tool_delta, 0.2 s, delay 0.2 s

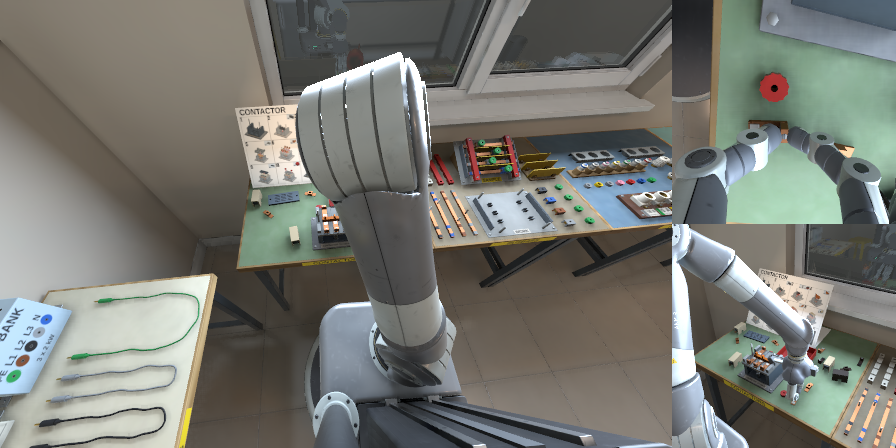R 172 673 431, -2 100 6, -26 -6 96, 4, tips 0 -15 176, 30 123 159, 0 13 178, -30 123 159. Base. Head -3 56. Camera 703, 0 83 56, 100 0 0

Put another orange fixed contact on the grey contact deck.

R501504461500500501496t500509496i500487510m500486493r500487510 B500500500
